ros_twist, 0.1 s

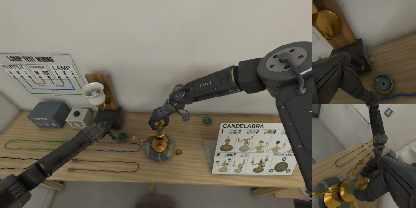R 467 5 1043, -1 -2 -100, -20 98 -2, 36, tips 13 15 104, 19 64 105, 5 64 105, -8 34 56, -18 33 50. L 514 267 881, 8 -30 -95, -96 -27 1, 70, tips 12 2 105, 20 -80 105, 5 -80 106, -8 -34 55, -18 -32 50. Base. Head 3 49. Camera 132 5 1583, 66 3 -75, 5 -100 0

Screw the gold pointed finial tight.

right_twist: {linear: {x: 0.003, y: -0.004, z: -0.002}, angular: {x: -0.01, y: -0.01, z: 0.24}}
right_gripper: {position: 0.036}
right_thumb: {thumb_x: 0.000, thumb_y: 0.000, thumb_z: 0.000}
right_index: {index_x: 0.000, index_y: 0.000, index_z: 0.000}
right_middle: {middle_x: 0.000, middle_y: 0.000, middle_z: 0.000}
right_ring: {ring_x: 0.000, ring_y: 0.000, ring_z: 0.000}
right_little: {little_x: 0.000, little_y: 0.000, little_z: 0.000}
left_twist: {linear: {x: 0.000, y: 0.000, z: 0.000}, angular: {x: 0.00, y: 0.00, z: 0.00}}
left_gripper: {position: 0.069}
left_thumb: {thumb_x: 0.000, thumb_y: 0.000, thumb_z: 0.000}
left_index: {index_x: 0.000, index_y: 0.000, index_z: 0.000}
left_middle: {middle_x: 0.000, middle_y: 0.000, middle_z: 0.000}
left_ring: {ring_x: 0.000, ring_y: 0.000, ring_z: 0.000}
left_little: {little_x: 0.000, little_y: 0.000, little_z: 0.000}
cmd_vel: {linear: {x: 0.000, y: 0.000}, angular: {z: 0.00}}
head: {pan: 0.00, tilt: 0.00}
